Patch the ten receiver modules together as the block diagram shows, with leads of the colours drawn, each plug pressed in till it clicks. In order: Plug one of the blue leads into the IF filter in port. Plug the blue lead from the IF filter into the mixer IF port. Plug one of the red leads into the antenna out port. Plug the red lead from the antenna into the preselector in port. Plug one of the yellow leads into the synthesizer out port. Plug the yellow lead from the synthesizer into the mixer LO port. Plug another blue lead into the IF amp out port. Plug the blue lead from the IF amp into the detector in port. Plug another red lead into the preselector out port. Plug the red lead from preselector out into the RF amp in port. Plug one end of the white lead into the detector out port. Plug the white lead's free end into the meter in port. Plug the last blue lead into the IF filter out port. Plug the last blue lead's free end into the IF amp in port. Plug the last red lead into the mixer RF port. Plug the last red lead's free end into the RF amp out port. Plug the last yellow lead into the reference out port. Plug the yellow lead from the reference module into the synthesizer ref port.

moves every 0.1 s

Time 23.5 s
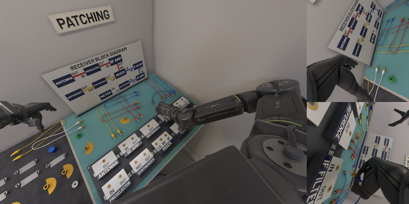C552 R513631343506557582400500507001t515528590i516547591m506538553r491536547l482535543e599569307 L391603306483599498512500401081t513510603i518411604m503410605r489410602l476412586e373544215 E478551

hold
hold
hold
R499500500
hold
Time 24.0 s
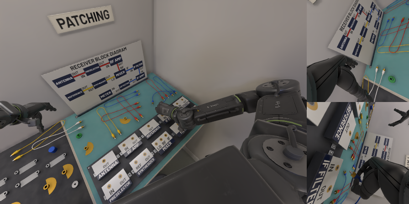C552 R513631343506558582400500507001t515528590i516547591m506538553r491536547l482535543e599569307 L391603306483599498512500401081t513510603i518411604m503410605r489410602l476412586e373544215 E478551

hold
hold
hold
R501503499
R501506499500499501500
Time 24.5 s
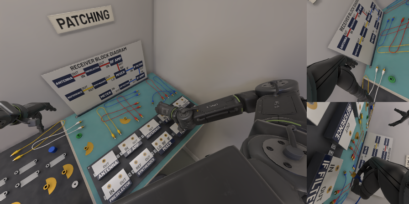C552 R512632343506558582400500506001t515528590i516547591m506538553r491536547l482535543e599569307 L391603306483599498512500401081t513510603i518411604m503410605r489410602l476412586e373544215 E478551

R501506499
R501504499
hold
hold
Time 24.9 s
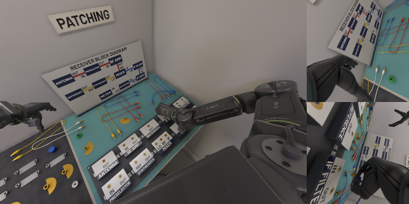C552 R512634343504558582400500506001t515528590i516547591m506538553r491536547l482535543e599570307 L391603306483599498512500401081t513510603i518411604m503410605r489410602l476412586e373544215 E478551

hold
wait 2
R501507502
R502514504501500499500
R502517503
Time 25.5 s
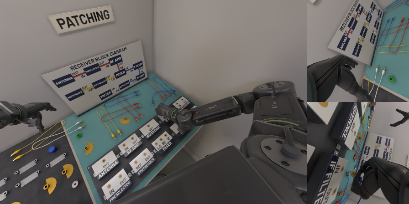C552 R513635344505558582400500506001t515528590i516547591m506538553r491536547l482535543e598571307 L391603306483599498512500401081t513510603i518411604m503410605r489410602l476412586e373544215 E478551

R501514501
R500510498
R500507497
R501505497
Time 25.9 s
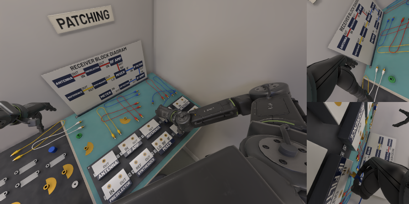C552 R513640344505557582400500506001t515528590i516547591m506538553r491536547l482535543e597573308 L391603306483599498512500401081t513510603i518411604m503410605r489410602l476412586e373544215 E478551

R502504498
R502504498
R502503498
R502501496
